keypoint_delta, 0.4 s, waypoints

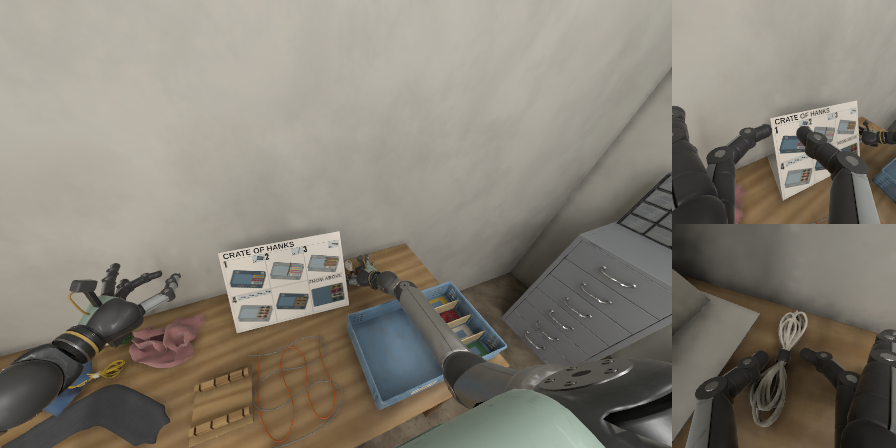R 77 797 622, -45 61 65, 75 -14 64, 35, tips 0 -27 144, 23 101 131, 0 26 147, -23 101 131. L -389 417 311, 17 21 96, 99 0 -17, 28, tips 0 24 145, 23 -103 129, 0 -22 147, -23 -102 129. Base. Camera 816, 0 64 77, 100 0 0

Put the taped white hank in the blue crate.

R501503499511497510491501493t500506501i500502498m500491500r500502498 L501500500499500501499500501t500500500i500500500m500500500r500500500 B500500500
